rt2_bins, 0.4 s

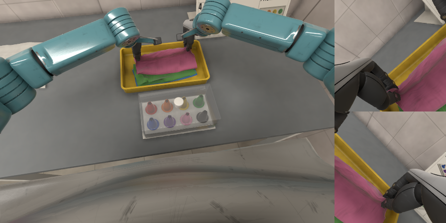R 586 -161 79, 0 0 -100, 100 6 0, 0, tips 17 40 125, 22 51 126, 5 49 125. L 579 36 76, 0 0 -100, -100 -2 0, 0, tips 15 -30 124, 20 -44 123, 5 -41 122. Base. Head -9 66. Camera 118 -9 546, 40 -6 -91, -15 -99 0

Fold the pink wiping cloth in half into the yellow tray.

0 140 128 116 128 128 128 255 128 128 128 128 128 128 128 128 128 139 128 115 128 128 128 255 128 128 128 128 128 128 128 128 128 128 128 128 128 128
